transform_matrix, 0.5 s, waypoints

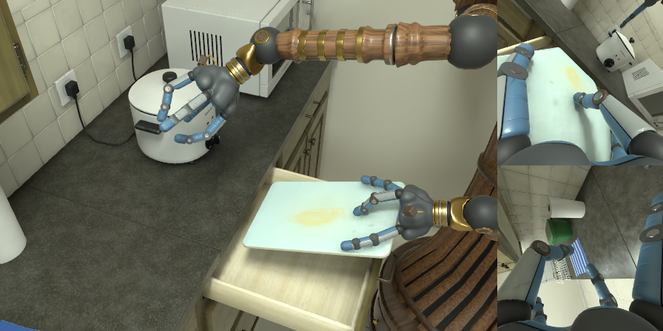R 957 -214 1211, 84 0 -54, -42 64 -64, 39, tips 0 -30 179, 145 0 159, 0 29 179, -146 0 158. L 578 21 1002, 69 -65 -31, 23 -20 95, 4, tips 0 -5 172, 116 0 177, 0 -29 176, -116 1 177. Camera 1132 694 1896, -28 -69 -67, -93 38 -1
right matrix: -0.345 -0.419 0.840 0.957 -0.767 0.641 0.004 -0.214 -0.541 -0.643 -0.542 1.211; gripper: 0.039; thumb: 0.000 -0.030 0.179; index: 0.145 0.000 0.159; middle: 0.000 0.029 0.179; ring: -0.146 0.000 0.158
left matrix: 0.680 0.235 0.695 0.578 0.733 -0.205 -0.648 0.021 -0.010 0.950 -0.312 1.002; gripper: 0.004; thumb: 0.000 -0.005 0.172; index: 0.116 0.000 0.177; middle: 0.000 -0.029 0.176; ring: -0.116 0.001 0.177

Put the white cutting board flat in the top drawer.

right matrix: -0.345 -0.418 0.840 0.957 -0.767 0.641 0.005 -0.215 -0.541 -0.643 -0.542 1.210; thumb: 0.000 -0.030 0.178; index: 0.148 0.000 0.155
left matrix: 0.682 0.289 0.671 0.672 0.731 -0.262 -0.630 -0.083 -0.006 0.921 -0.390 0.902; gripper: 0.000; thumb: 0.000 -0.018 0.162; index: 0.115 0.000 0.177; middle: 0.000 0.006 0.154; ring: -0.115 0.000 0.177
